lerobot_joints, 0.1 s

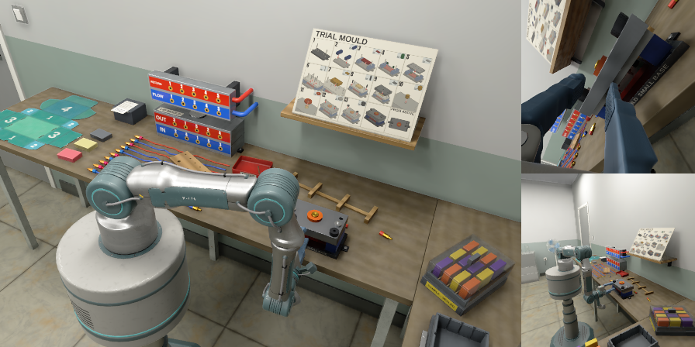R joints 64 76 105 96 92 76, 458 -305 70, 94 34 2, 10 -20 -97, 37. Torso joints 307. Camera -377 -811 1059, 62 51 -60, 65 -76 2
{"j1.pos": 63.5, "j2.pos": 76.3, "j3.pos": 105.2, "j4.pos": 96.4, "j5.pos": 91.6, "j6.pos": 75.5, "grip.pos": 42, "t1.pos": 306.7}

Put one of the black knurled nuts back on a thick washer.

{"j1.pos": 64.2, "j2.pos": 75.5, "j3.pos": 100.2, "j4.pos": 84.9, "j5.pos": 92.6, "j6.pos": 60.2, "grip.pos": 42, "t1.pos": 306.8}
